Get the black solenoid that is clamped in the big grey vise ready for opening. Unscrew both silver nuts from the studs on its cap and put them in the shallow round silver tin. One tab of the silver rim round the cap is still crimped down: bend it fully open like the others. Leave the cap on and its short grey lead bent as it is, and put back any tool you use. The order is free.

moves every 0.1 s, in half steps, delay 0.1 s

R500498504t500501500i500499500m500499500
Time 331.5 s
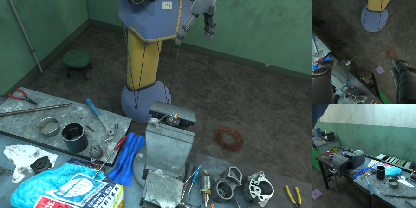C550 R561606446499600500586500551152t500408677i515590678m485590678e452498450

R498500486t500509500i500491500m500491500
R495504458500498500500t500512500i500488500m500488500
R492508430500496500500t500511499i500489499m500489499
R491512412498496500500t500508499i500490499m500490499e496516486
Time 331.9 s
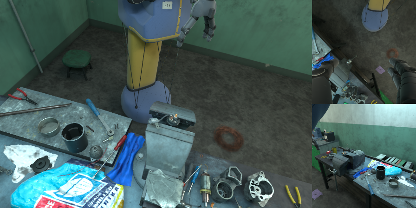C550 R560607439499600501586500551138t500418677i515580679m485580679e452500449

R489512406498496500500t500507500i500489500m500489500e500514486
R489512406498496500500t500506500i500488500m500488500e503516482
R489512404498494500500t500506500i500488500m500488500e505518480
R487514404496494500500t500507500i500488500m500488500e509518480
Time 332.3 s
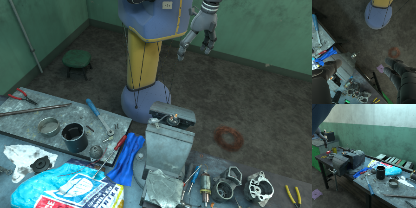C550 R557610418500600502584499554116t500427677i515566678m485566678e452503445

R487514404496496500500t500508500i500488500m500488500e513518480
R489516404496496500500t500508500i500488500m500488500e517518481
R489516404496496500500t500509500i500488500m500488500e521518479
R489516406496496500500t500509500i500488500m500488500e525518477
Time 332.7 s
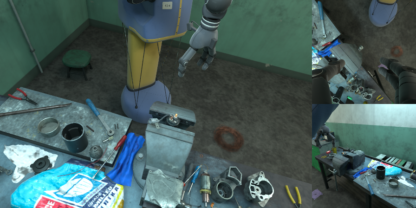C550 R555614396500600501582499558093t500436677i515552678m485552678e455506441

R489518406498494500500t500510500i500488500m500488500e527520475
R489518406496494500500t500510500i500488500m500488500e531520475
R491516418496496500500t500510500i500495500m500495500e529518479
R494508442t500512500i500495500m500495500
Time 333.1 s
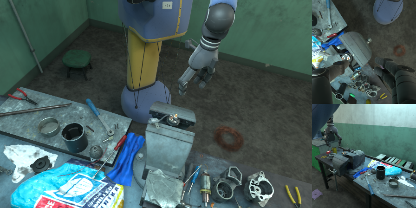C550 R552619375500600501579499561067t500448677i515538678m485538678e461510437

R497502468t500512500
R498498490t500503500i500499500m500499500
Rt500507499i500493499m500493499
Rt500504500i500499500m500499500
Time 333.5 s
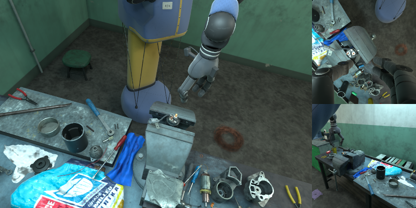C550 R551620368500600500579500561054t500459677i515535678m485535678e463511435

Rt500509499i500494499m500494499
Rt500517496i500489497m500489497
R502496504t500501500i500502500m500502500
R504494506t500495501i500506501m500506501
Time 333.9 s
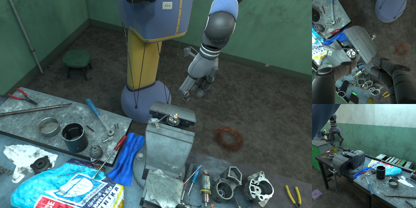C550 R551620368500600500579500561031t500472675i515526676m485526676e463511435

hold
hold
R500496504500498500500
hold
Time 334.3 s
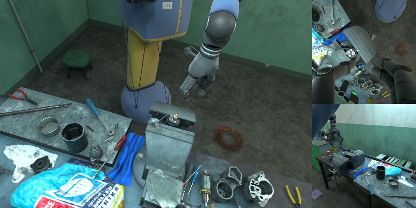C550 R551620369500600500579500561047t500464676i515534678m485534678e463511435

hold
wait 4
R484516491e491524484
R465536479500502500500e471550469
R453550470e465556469
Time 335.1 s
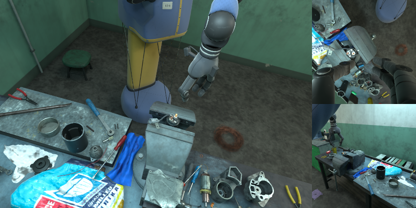C550 R550621368500600500579500562048t500464676i515534678m485534678e462513434

R453550468
R461540477
R472526485
R486512496
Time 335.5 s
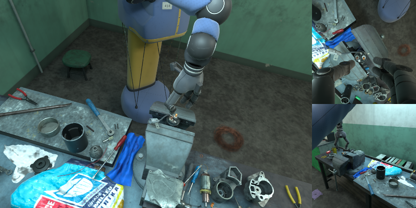C550 R540632361500600501579499561048t500464676i515534678m485534678e456522429

hold
hold
hold
hold
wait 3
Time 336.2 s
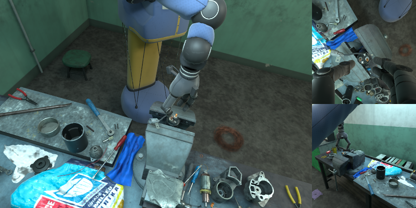C550 R538634360500600500579500561048t500464676i515534678m485534678e454523429

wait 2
R500514504
R502530504500502500500e497534480
R502538502e491548474
R500536502e493542478
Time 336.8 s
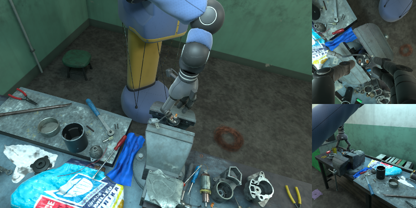C550 R539638360500600500580500560048t500464676i515534678m485534678e454526427

R500528502498500500500
R502516504
R506506506
R510500508
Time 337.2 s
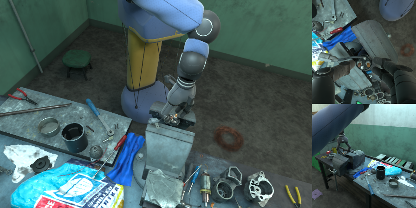C550 R538645360500600500580500560048t500464676i515534678m485534678e452531425

R510498508
R508498508
R506498506
Rt500501500
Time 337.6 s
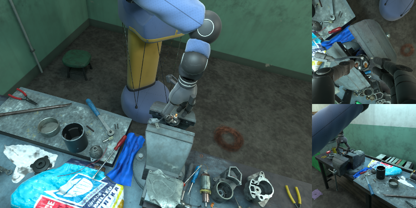C550 R540645361500600500580500560049t500463677i515534678m485534678e453531424

Rt500502500
hold
Rt500503500
hold
Rt500504500
R504500502500498500500
R504502500
R504500502500498500500t500505499
R506500502
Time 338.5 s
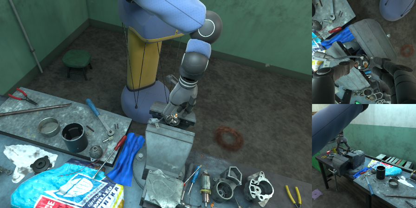C550 R540645361500600499579501561049t500462677i515534678m485534678e454531424

R508498504
R508498504t500506499
R508498504
R510498502
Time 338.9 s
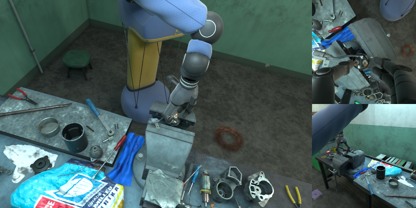C550 R541645360499600499579501561050t500461677i515534678m485534678e455531424

R510498504t500508498
R508500506
R508500506t500509498
hold
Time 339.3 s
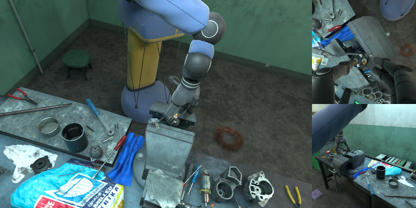C550 R542645360499600499579501562050t500462677i515534678m485534678e456531424

R506498508
R508500508t500510498
R508500508
hold
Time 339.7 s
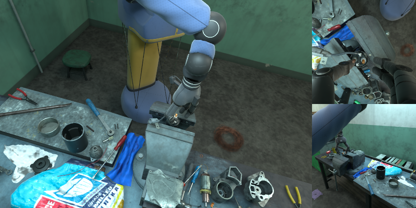C550 R543645360499600499579501562050t500462677i515534678m485534678e456531424

R506502508t500511498
R506502508
R506502510
Rt500511498
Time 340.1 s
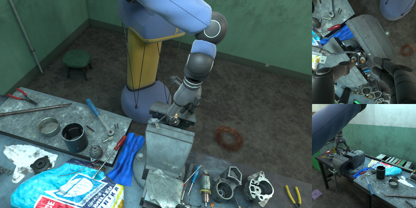C550 R544645360499600499579501562049t500463676i515534678m485534678e457531423

R502502508t500509499
hold
R504502504
R506502498
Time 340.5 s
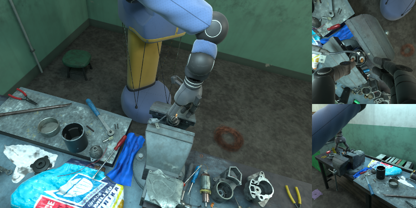C550 R544645360499600499578501562047t500465677i515534678m485534678e457531423

R506500496t500508499
R504498494
R502498494t500506499
R498498496t500504499
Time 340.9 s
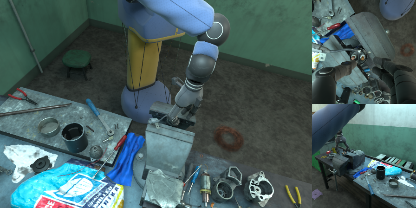C550 R545645358499600499579501562042t500469676i515534678m485534678e459531423

R486498498t500501499
R474496501t500498499
R470496509t500494500e478502505
R475496515t500494501
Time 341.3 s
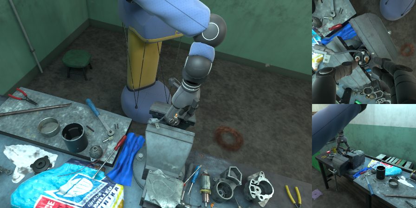C550 R541645358500600500579500561041t500470675i515534678m485534678e457532423

R488496514t500495501
Rt500497501
hold
hold
